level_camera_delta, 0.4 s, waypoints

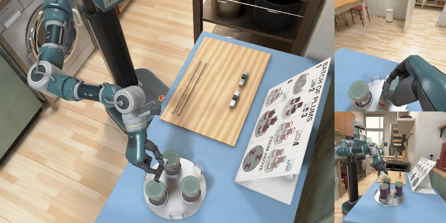R -115 859 329, 50 84 -23, -43 1 -90, 5, tips 15 33 124, 16 60 125, 7 45 63, -10 42 56, -22 41 51. Camera 1052, -9 85 52, 99 10 0

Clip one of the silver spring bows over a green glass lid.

R466526465500500501495t502516494i501485494m500499500r500501499l501499500
